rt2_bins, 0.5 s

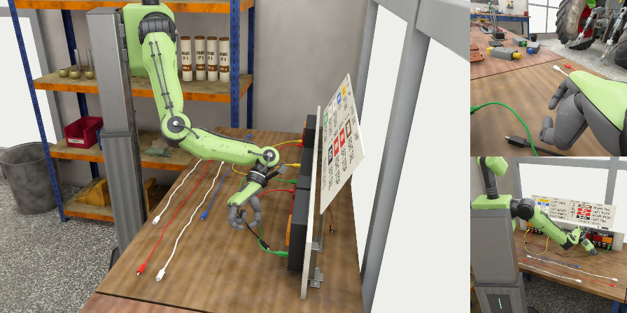R 288 -622 41, 5 -50 -86, -96 -27 10, 7, tips 17 32 107, 18 63 108, 7 44 74, -10 40 66. Base. Camera 119 -1478 697, 14 89 -44, 99 -16 0

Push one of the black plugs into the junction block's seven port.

0 149 127 120 140 122 131 238 128 128 128 128 128 128 128 128 128 128 128 128 128 128 128
